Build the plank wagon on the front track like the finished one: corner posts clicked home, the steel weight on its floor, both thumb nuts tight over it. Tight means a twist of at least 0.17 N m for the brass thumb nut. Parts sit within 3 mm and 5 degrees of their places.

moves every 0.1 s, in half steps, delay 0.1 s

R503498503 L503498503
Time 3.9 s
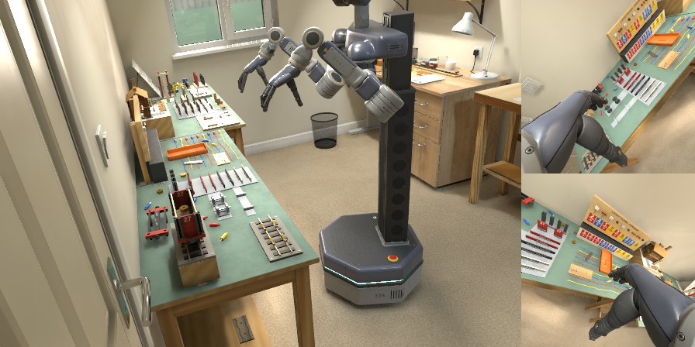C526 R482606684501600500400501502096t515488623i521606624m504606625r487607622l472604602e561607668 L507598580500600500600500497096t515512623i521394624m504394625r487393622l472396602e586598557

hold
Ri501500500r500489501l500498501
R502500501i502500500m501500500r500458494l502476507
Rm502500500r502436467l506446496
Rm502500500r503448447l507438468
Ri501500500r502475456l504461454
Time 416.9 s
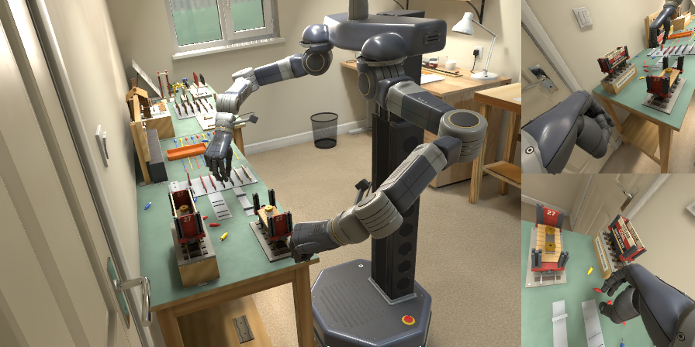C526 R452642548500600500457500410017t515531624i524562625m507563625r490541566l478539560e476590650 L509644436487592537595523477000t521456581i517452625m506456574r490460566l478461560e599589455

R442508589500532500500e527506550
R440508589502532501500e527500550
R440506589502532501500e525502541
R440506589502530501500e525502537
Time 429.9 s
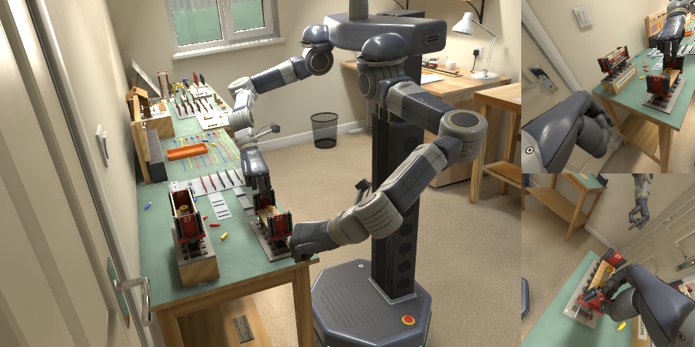C526 R484650524500600497527497404013t514532624i523560626m507560625r490542558l478541552e473595627 L509644436487592537595523477000t521456581i517452625m506456574r490460566l478461560e599589455

Rr500499504l500499505
R501498502r500500504
R501496502r500500502l501499504
R501492502r500500502
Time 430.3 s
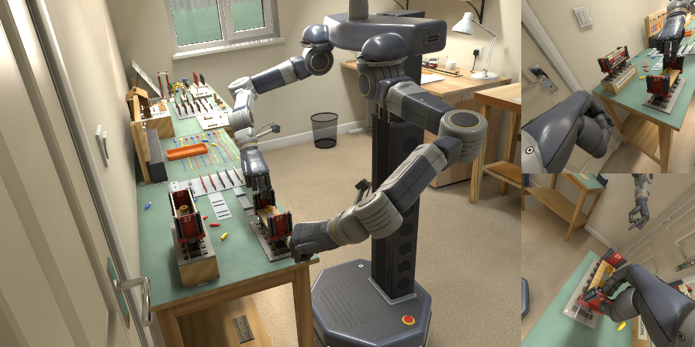C526 R484649524501600497527497404016t515531624i523562626m507562625r490541563l478539558e473595627 L509644436487592537595523477000t521456581i517452625m506456574r490460566l478461560e599589455

R501478502r500500502
R501462504r500500502
R499450510500504500500r500499501
R495450517500508500500r500499501e493470517
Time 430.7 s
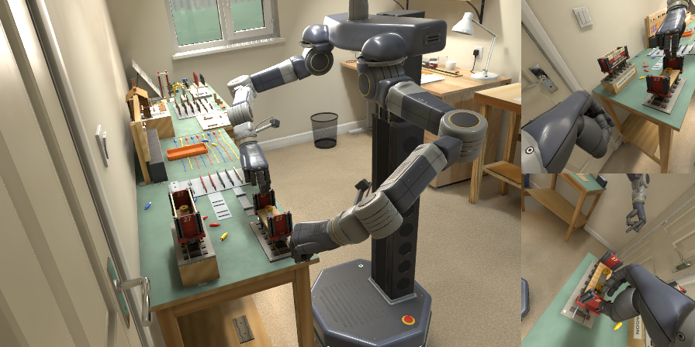C526 R484644524500600497526497404016t515532624i523562626m507562625r490541566l479539559e472593628 L509644436487592537595523477000t521456581i517452625m506456574r490460566l478461560e599589455

R486468533500516500500e497478537
R477490549500524500500e503490551
R470508564500530500500e510498564
R466516571501534498500e516500574
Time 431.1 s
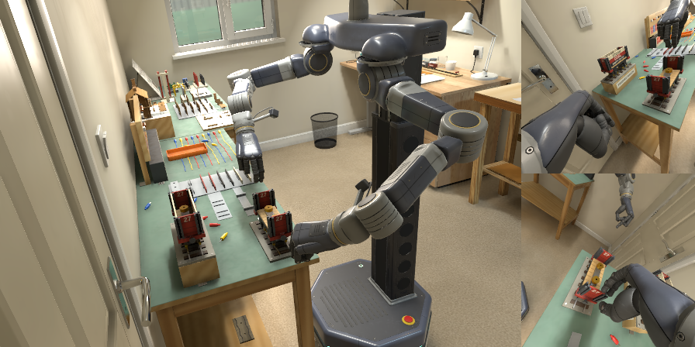C526 R480638532500600497512497401016t515532624i523562626m507562625r490540566l479539559e472588635 L509644436487592537595523477000t521456581i517452625m506456574r490460566l478461560e599589455

R465518575501536498500
R465518575500536500500
R465518575500536500500
R466518573502536501500e532508562
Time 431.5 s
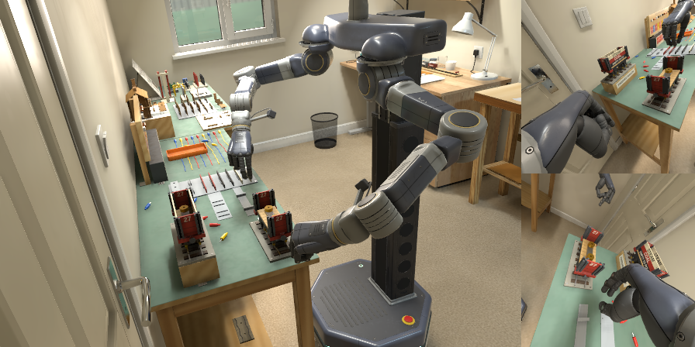C526 R472643548500600497485497401016t515532624i523562626m507562625r490540566l479539559e477589652 L509644436487592537595523477000t521456581i517452625m506456574r490460566l478461560e599589455

R466518573502536501500e533504558
R463516575500536500500e536506553
R463518575501536498500e539508551
R465518575502536499500
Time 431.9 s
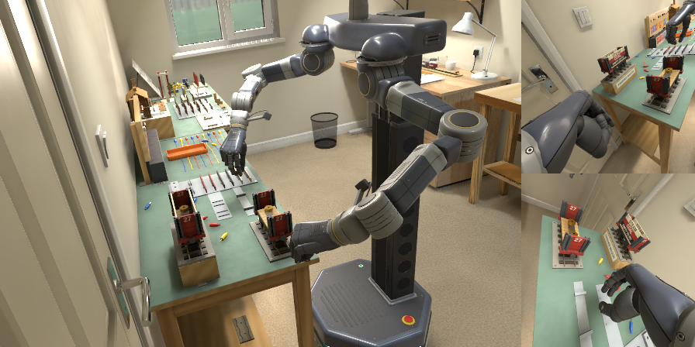C526 R464647564499600497458497409016t515532624i523562626m507562625r490540566l479539559e485591666 L509644436487592537595523477000t521456581i517452625m506456574r490460566l478461560e599589455

R463518575502538501500
R463518575502536501500
R466518573500536500500
R466518573500536500500e541512531
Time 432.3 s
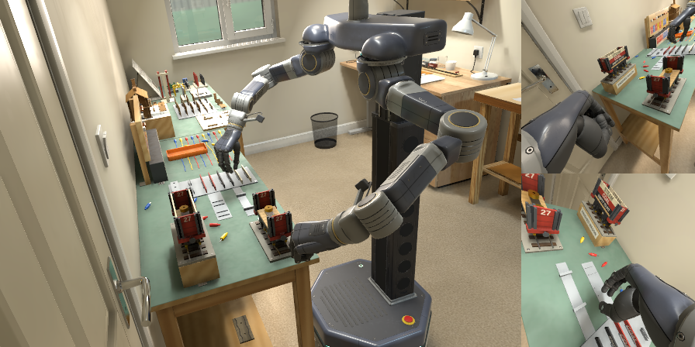C526 R455651581499600498435498424016t515532624i523562626m507562625r490540566l479539559e494595676 L509644436487592537595523477000t521456581i517452625m506456574r490460566l478461560e599589455

R463518575502536499500
R463518575502536499500
R464518573500536500500
R466518573500536500500
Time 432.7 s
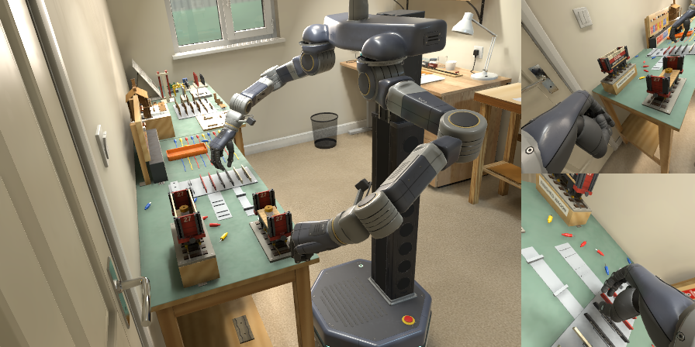C526 R447655597500600499416499445016t515532624i523562626m507562625r490540566l479539559e504598682 L509644437487592537595523477000t521456581i517452625m506456574r490460566l478461560e599589455

R467518567502534501500e524512509
R472520558502530501500
R479534542502520501500
R487548530500514500500
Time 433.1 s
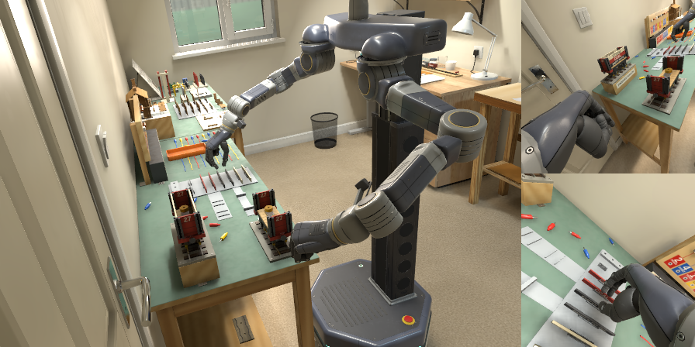C526 R440660610500600500406500467016t515532624i523562626m507562625r490540566l479539559e510602684 L509644437487592537595523477000t521456581i517452625m506456574r490460566l478461560e599589455

R495546515
R501534504
R502518501
hold
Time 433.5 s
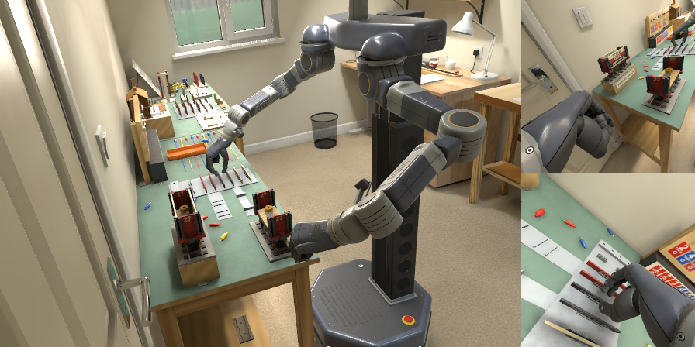C526 R439669613500600499404500471016t515532624i523562626m507562625r490540566l479539559e513607683 L509644437487592537595523477000t521456581i517452625m506456574r490460566l478461560e599589455

hold
hold
R500510500502500501500
R500522500e494506492
R500526500
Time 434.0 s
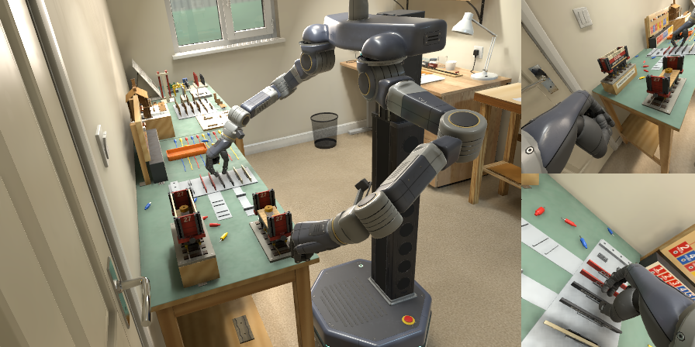C526 R439670613500600500404500471016t515532624i523562626m507562625r490540566l479539559e513608682 L509644437487592537595523477000t521456581i517452625m506456574r490460566l478461560e599589455

R500520500500500500500
R502512501
hold
hold
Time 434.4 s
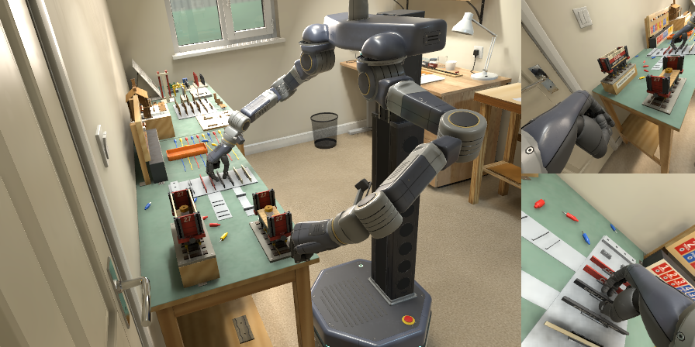C526 R439674613500600501404500471016t515532624i523562626m507562625r490540566l479539559e513609681 L509644437487592537595523477000t521456581i517452625m506456574r490460566l478461560e599589455

hold
hold
hold
Rt500505500i500495500m500495500
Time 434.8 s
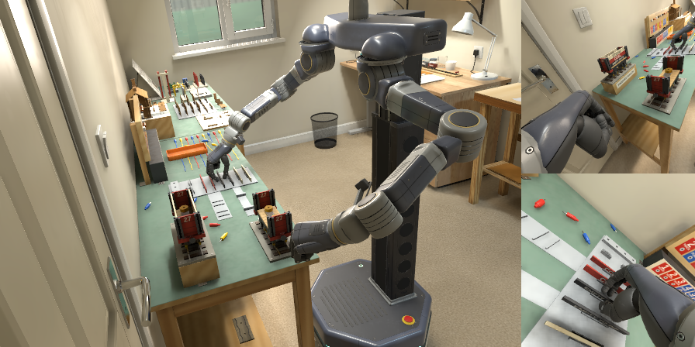C526 R439674613500600501404500471016t515532624i523562626m507562625r490540566l479539559e513610681 L509644437487592537595523477000t521456581i517452625m506456574r490460566l478461560e599589455

hold
Rt500505500i500494500m500494500
Rt500505500i500494500m500494500
Rt500505500i500494500m500494500
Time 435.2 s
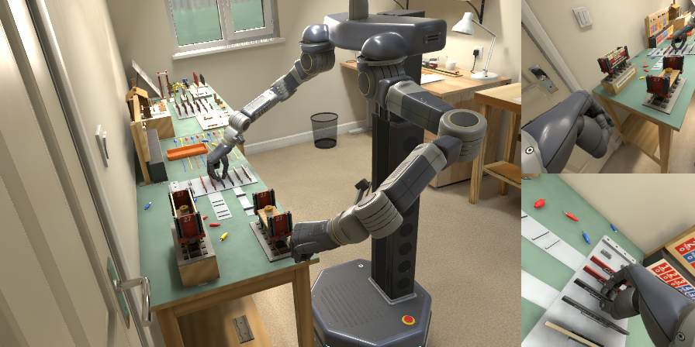C526 R439674613500600501404500471006t515536625i524557626m507558626r490540566l479539559e513610681 L509644437487592537595523477000t521456581i517452625m506456574r490460566l478461560e599589455

Rt500505500i500494500m500497500
R502490501t500503499i500497499m499498499
R502472501t501508497i499496498m499496497r500500498l500500499
R504450495t501512495i498495497m499494496r500500497l501500497
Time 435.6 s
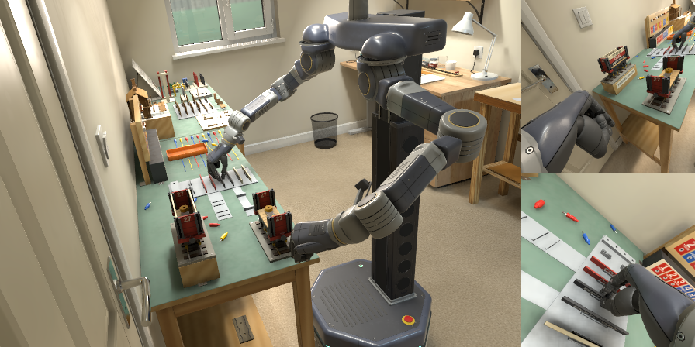C526 R439674613500600501404500471001t515538625i524554627m507554626r490540566l479539559e513609681 L509644437487592537595523477000t521456581i517452625m506456574r490460566l478461560e599589455

R510434480e480474504
R521434458t501512496i498493498m500494498r500500497e471482493
R530448436502500501500r500500497l501500497e461498478
R535460419i499493497e451508462
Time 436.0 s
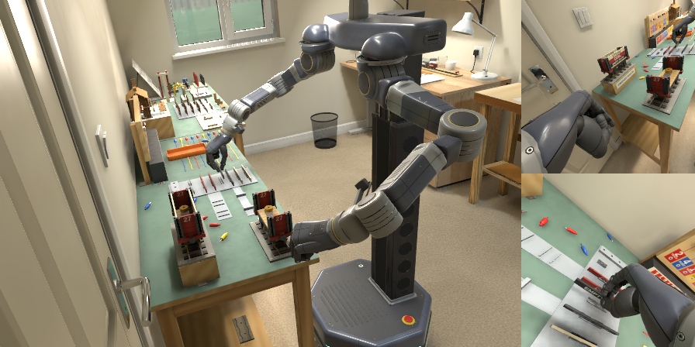C526 R441661608500600501404500471000t515539624i524554626m506554625r490540563l479539557e509605682 L509644437487592537595523477000t521456581i517452625m506456574r490460566l478461560e599589455

R538468409501500502500r500500497e445514448
R540474408r500500497l500500498e441514439
R540474408e440512428
R540474408501500502500e441510420
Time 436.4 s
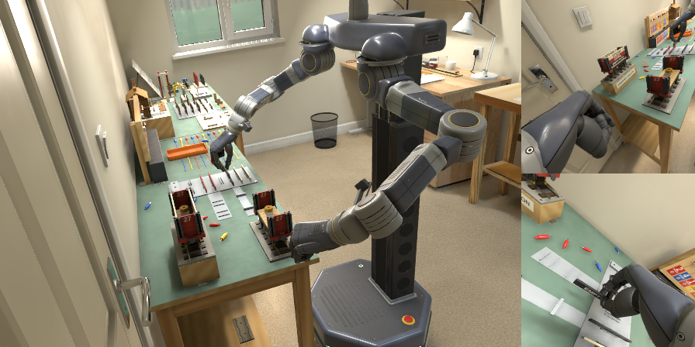C526 R449654588498600502404499471000t515539624i524553625m507554626r491540560l480539554e498607671 L509644436487592537595523477000t521456581i517452625m506456574r490460566l478461560e599589455

R543474406i498494498m499494497r499501498l500501499e441504409
R541474406e446500402
R540472408e453496398
R540474408501500502500r500501499l500501499e459494392
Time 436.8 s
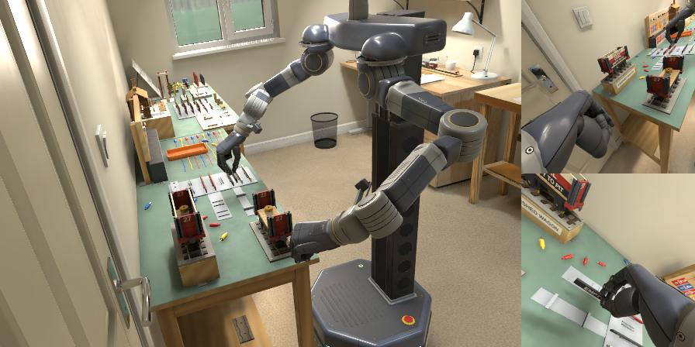C526 R457648567497600503404498471000t515539624i524553626m506553626r490540557l479540552e485609652 L509644436487592537595523477000t521456581i517452625m506456574r490460566l478461560e599589455

R540474408e467488388
R540472408e477484389
R542472408501500502500r500502499l500501500e488482388
R542474408e496478388
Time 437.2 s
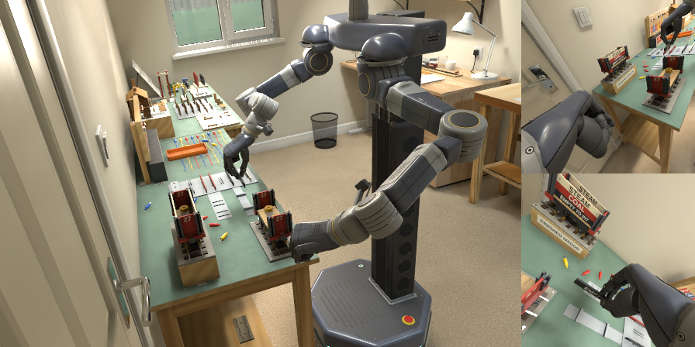C526 R466642546496600504404498471000t515539624i524553626m506553626r490541557l478541551e478606628 L509644436487592537595523477000t521456581i517452625m506456574r490460566l478461560e599589455

R540474408e504476390
R540472408499500502500e511474393
R540472408e521470396
R539476411499498502500e527470404
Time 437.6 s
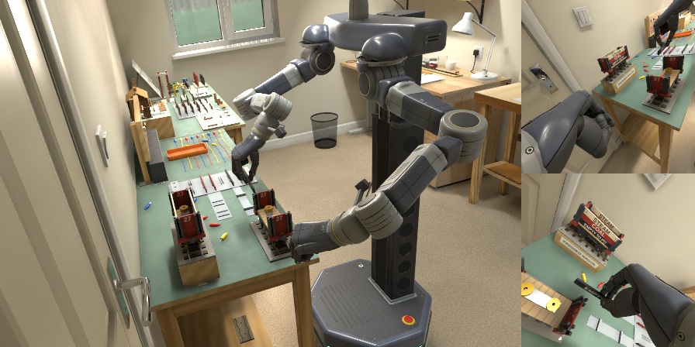C526 R474637525495600505404497472000t515539624i524553626m506553626r490543556l478542551e478601604 L509644436487592537595523477000t521456581i517452625m506456574r490460566l478461560e599589455

R536482423
R528496440499500502500
R518518460
R511532478
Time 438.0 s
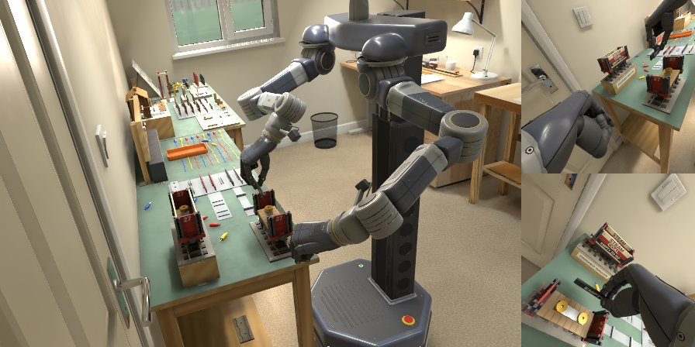C526 R482633508494600506404496471000t515539624i524553626m506553626r490543556l478542551e484596586 L509644436487592537595523477000t521456581i517452625m506456574r490460566l478461560e599589455

R506534495
R501524502
R501512504500500500500
R501502502
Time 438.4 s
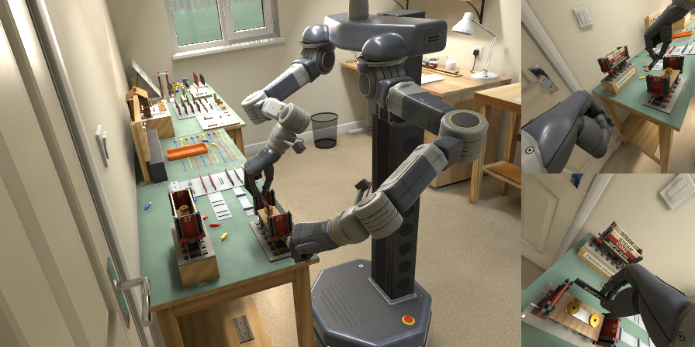C526 R483640505494600506404496471000t515539624i524553626m506553626r490543556l478542551e487599584 L509644436487592537595523477000t521456581i517452625m506456574r490460566l478461560e599589455

hold
hold
R501504502502500501500
R502512501504500499500
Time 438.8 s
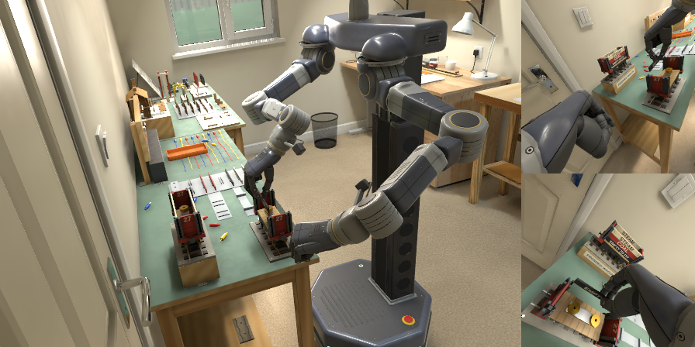C526 R483641505494600506404496471000t515539624i524553626m506553626r490543556l478542551e487599584 L509644436487592537595523477000t521456581i517452625m506456574r490460566l478461560e599589455

R502514501
R502510501
R502508501
R502506499498500499500
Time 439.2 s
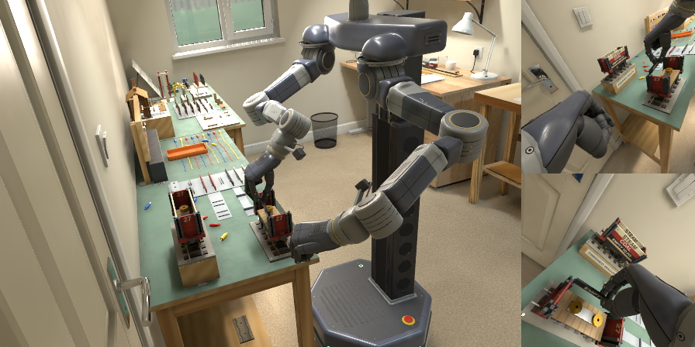C526 R483643504494600508404497471000t515539624i524553626m506553626r490543556l478542551e488600583 L509644436487592537595523477000t521456581i517452625m506456574r490460566l478461560e599589455

R502504501496500499500e499498502
R501504502492500498500e496500507
R501506504490500497500
R501506504492500498500
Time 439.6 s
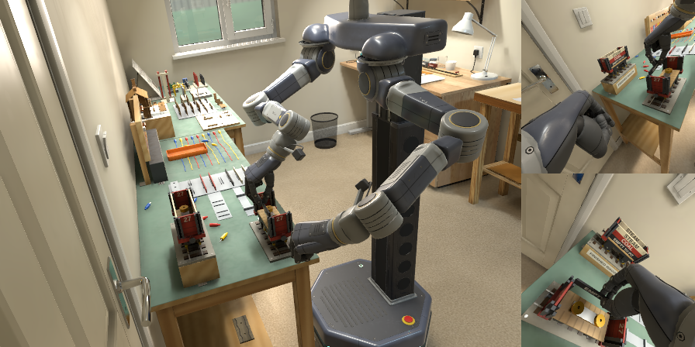C526 R483645504495600504404497471000t515539624i524553626m506553626r490543556l478542551e487600584 L509644436487592537595523477000t521456581i517452625m506456574r490460566l478461560e599589455

R501504504
R500502506
hold
R501500504
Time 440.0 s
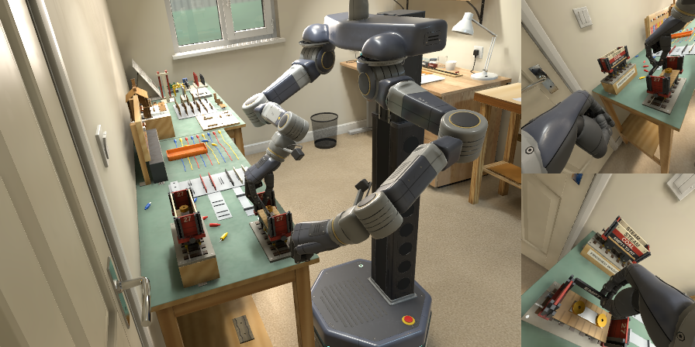C526 R483646504496600502404497472000t515539624i524553626m506553626r490543556l478542551e487602586 L509644436487592537595523477000t521456581i517452625m506456574r490460566l478461560e599589455

hold
hold
R501514502
R503532503
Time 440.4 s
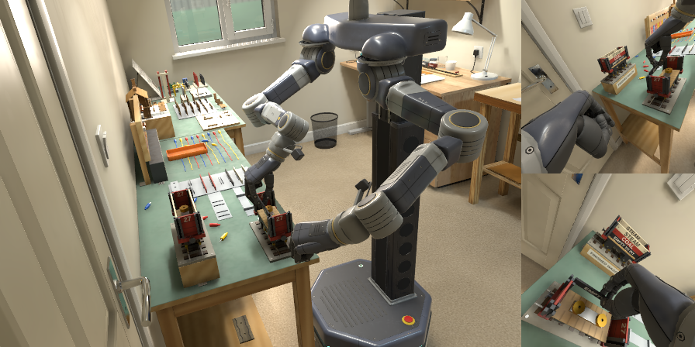C526 R483646504496600502404497472000t515539624i524553626m506553626r490543556l478542551e487602587 L509644436487592537595523477000t521456581i517452625m506456574r490460566l478461560e599589455

R503542503
R502542501498500501500
R502534501
R501522502
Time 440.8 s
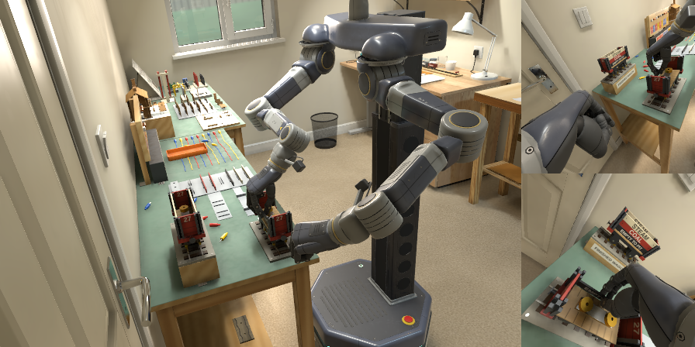C526 R483656504496600501404496472000t515539624i524553626m506553626r490543556l478542551e489606587 L509644436487592537595523477000t521456581i517452625m506456574r490460566l478461560e599589455

R503512503
hold
hold
Rt501509497i499495498m500495498
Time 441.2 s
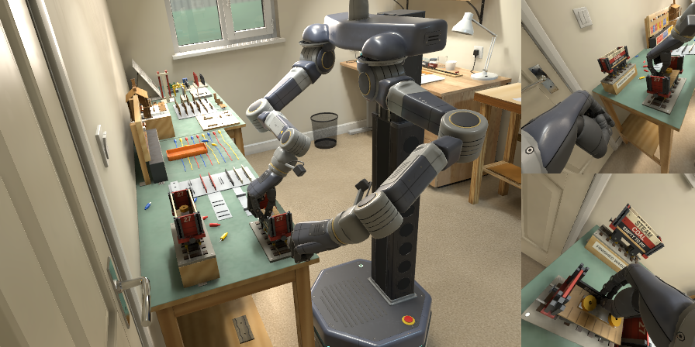C526 R483658504496600501404496472000t515539624i524553626m506553626r490543556l478542551e489607588 L509644436487592537595523477000t521456581i517452625m506456574r490460566l478461560e599589455

Rt500503499i500498499m500498499
R501498502t500499500i500501500m500501500
Rt500498500i500502500m500502500
Rt500496500i500503500m500503500
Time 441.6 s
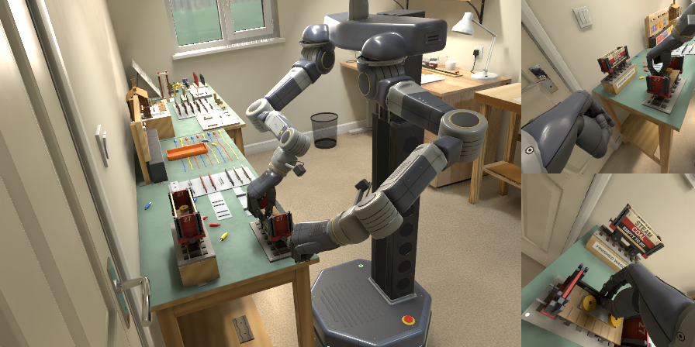C526 R483658504496600501404496472001t515538624i524555626m506555626r490543556l478542551e489607588 L509644436487592537595523477000t521456581i517452625m506456574r490460566l478461560e599589455

Rt500495500i500504500m500504500
Rt500491500i500507500m500507500r500500503l501498502
Rt500490501r500499504l501497503
Rt500489501r500498507l500499504
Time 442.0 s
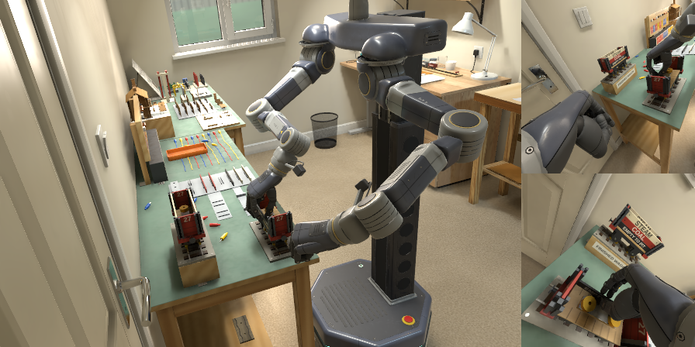C526 R483658504496600501404496472009t515536623i524560626m506560626r490543557l478541552e489607588 L509644436487592537595523477000t521456581i517452625m506456574r490460566l478461560e599589455

Rt500489502r500499504l500499503
Rr500501503
Rt500490502r500500502l500500502
R503498503t500490502
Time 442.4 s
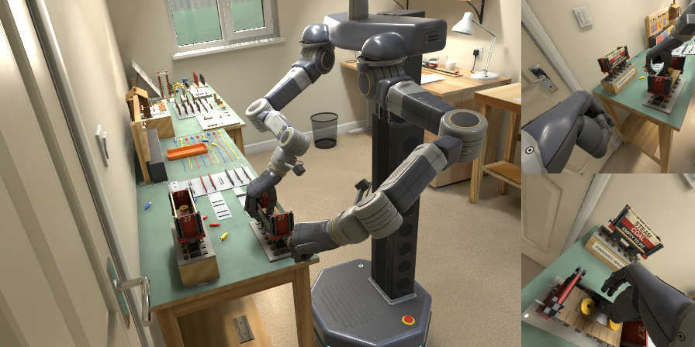C526 R483657504496600501404496472015t515533623i524562626m507563626r490542563l478539556e489607588 L509644436487592537595523477000t521456581i517452625m506456574r490460566l478461560e599589455

R505482504l501500502e495488494
R505464504t500491502r500500502l501500502e492480493
R501450502r500500502e492478493
R499444504t500505500r500499501l500500502e492478493
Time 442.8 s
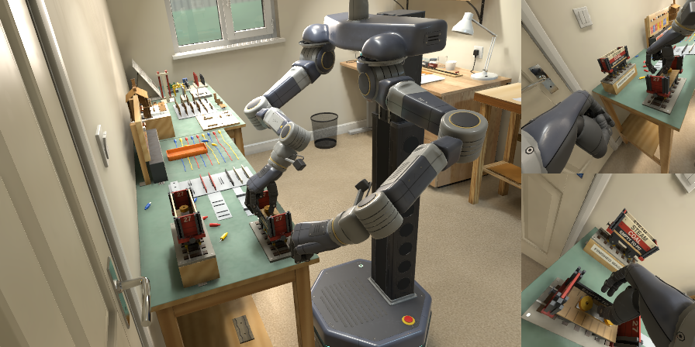C526 R483652504496600501404496472024t515523625i524562626m507563626r490541565l479539558e488605587 L509644436487592537595523477000t521456581i517452625m506456574r490460566l478461560e599589455

R500438508t500508499r500499501e489474497
R495436515
R490456534t500504499
R483480556
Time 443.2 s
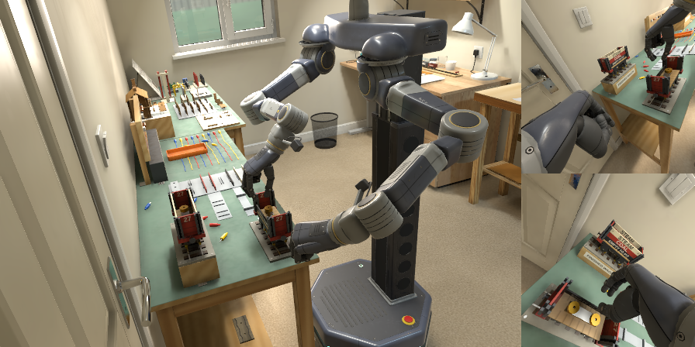C526 R482639506496600501404496472017t515530625i524562626m507563626r490540566l479539560e485600587 L509644436487592537595523477000t521456581i517452625m506456574r490460566l478461560e599589455

R476500580501500498500e473518569
R471514596e474524588
R469520603e478526602
R469520603e487524607
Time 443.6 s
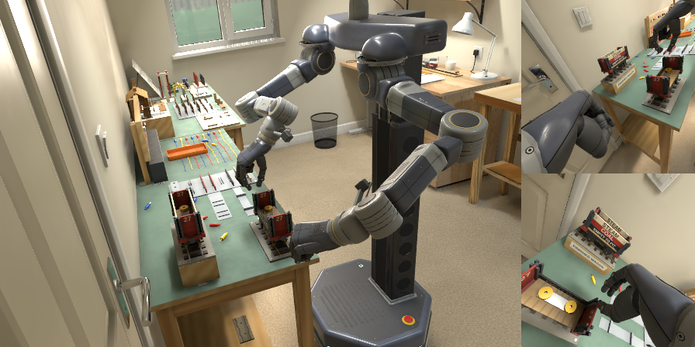C526 R477640524496600501404497471016t515531624i524562626m507563626r490540566l479539560e480603602 L509644437487592537595523477000t521456581i517452625m506456574r490460566l478461560e599589455

R469520603501500498500e496522610
R469520603e504520612
R469520603e512516612
R467520603501500498500e523512613
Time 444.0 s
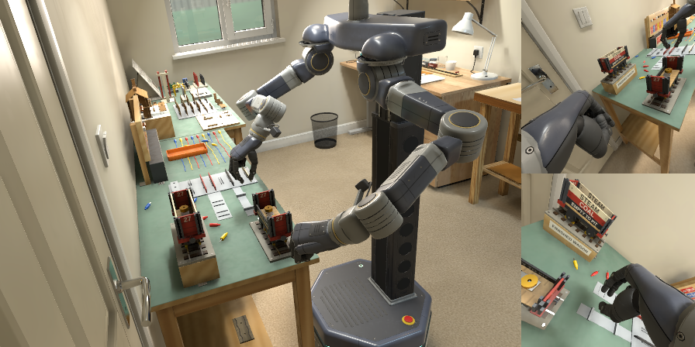C526 R470645547497600500404497471016t515531624i524563626m507563626r490540566l479539560e479608627 L509644436487592537595523477000t521456581i517452625m506456574r490460566l478461560e599589455

R467520603e533506614
R469520603e543502613
R467520605e551496609
R467520605501500498500e556490605
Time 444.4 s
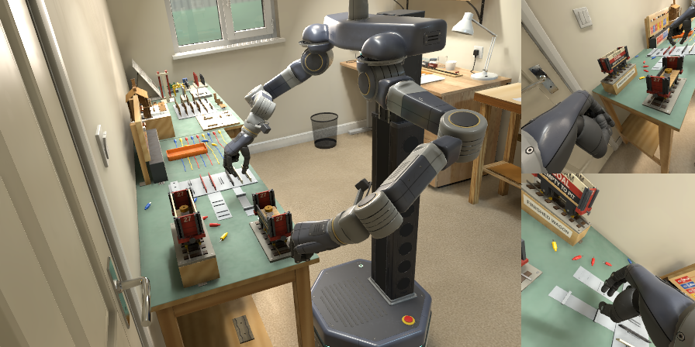C526 R463649569498600500404498471016t515531624i524563626m507563626r490540566l479539560e486610652 L509644436487592537595523477000t521456581i517452625m506456574r490460566l478461560e599589455

R467518605e563486596
R467518603e566480587
R469520603e568476579
R469520603501500498500e567474568
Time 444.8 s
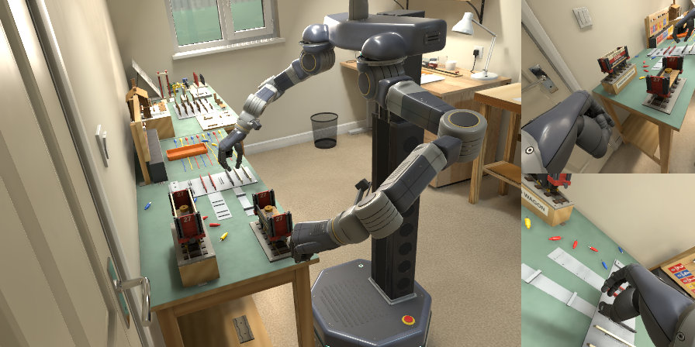C526 R455654591499600501404499471016t515531624i524563626m507563626r490540566l479539560e500607674 L509644436487592537595523477000t521456581i517452625m506456574r490460566l478461560e599589455

R470522600e562472556
R471524589e554476543
R478536566e540490527
R487548542
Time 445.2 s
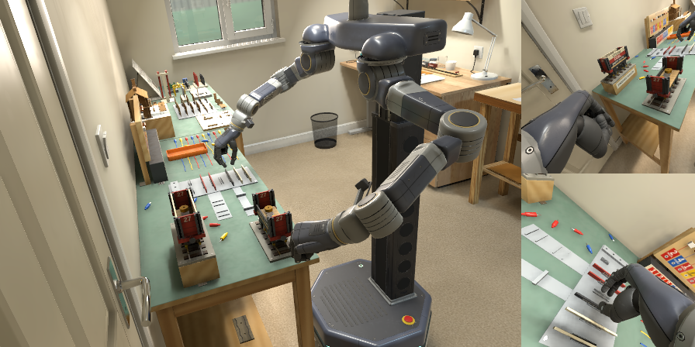C526 R449659612500600501404500471016t515531624i524563626m507563626r490540566l479539560e514602686 L509644437487592537595523477000t521456581i517452625m506456574r490460566l478461560e599589455

R496546520
R500536506
R501520502
hold
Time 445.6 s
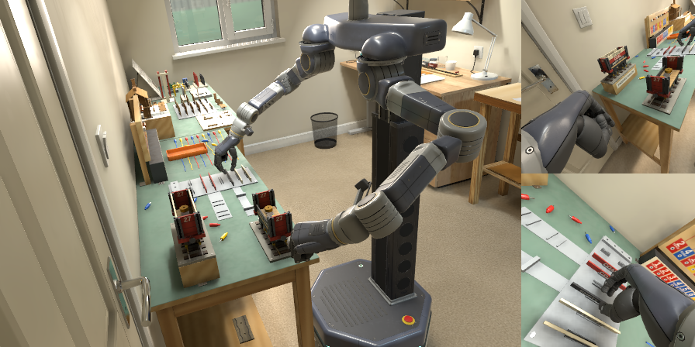C526 R448669615500600501404500471016t515531624i524563626m507563626r490540566l479539560e518604687 L509644437487592537595523477000t521456581i517452625m506456574r490460566l478461560e599589455

R502498501498500499500
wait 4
R502500501
hold
hold
R500500500
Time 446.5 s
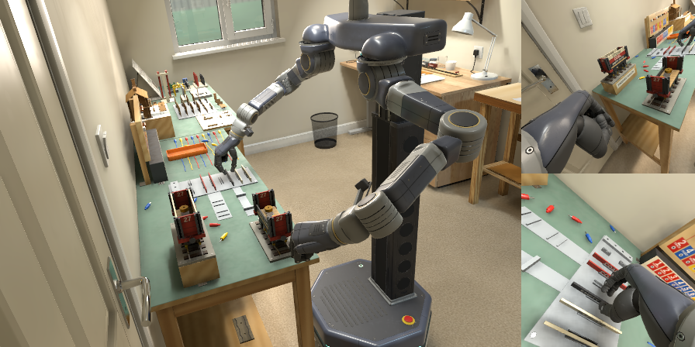C526 R448669615500600500404500471016t515531624i524563626m507563626r490540566l479539560e518605687 L509644437487592537595523477000t521456581i517452625m506456574r490460566l478461560e599589455

hold
hold
R501512502
R501522502
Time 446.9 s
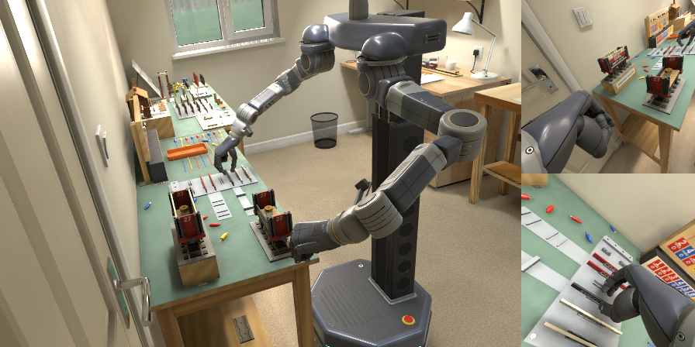C526 R447669615500600500404500471016t515531624i524563626m507563626r490540566l479539560e518605687 L509644437487592537595523477000t521456581i517452625m506456574r490460566l478461560e599589455

R502524501
R502522501
R501512502
hold
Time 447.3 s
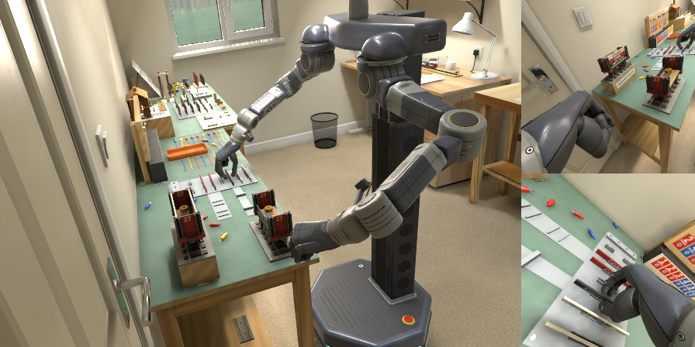C526 R447674615500600500404500471016t515531624i524563626m507563626r490540566l479539560e519607685 L509644437487592537595523477000t521456581i517452625m506456574r490460566l478461560e599589455

hold
R502500501
Rt500504500i500495500m500495500
Rt500505500i500494500m500494500
Ri500494500m500494500
Rt500505500i500494500m500493499
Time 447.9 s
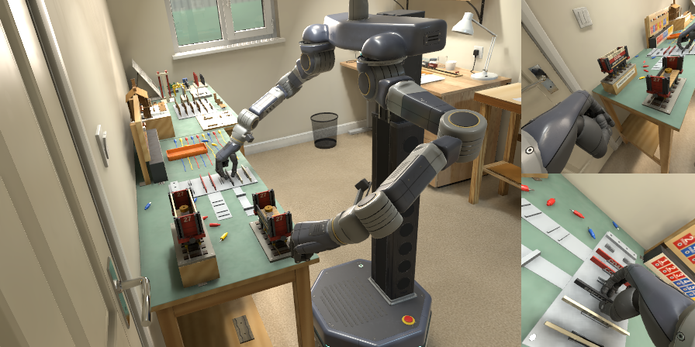C526 R447674615500600500404500471010t515534624i524559626m507559626r490540566l479539560e519608685 L509644437487592537595523477000t521456581i517452625m506456574r490460566l478461560e599589455

Rt500504500i500494500m500494499
Rt500505500i500494500m500499500
R504496501t500502499i499497499m500498499
R504482501t500506498i498496498m499497498r500500499l500500499
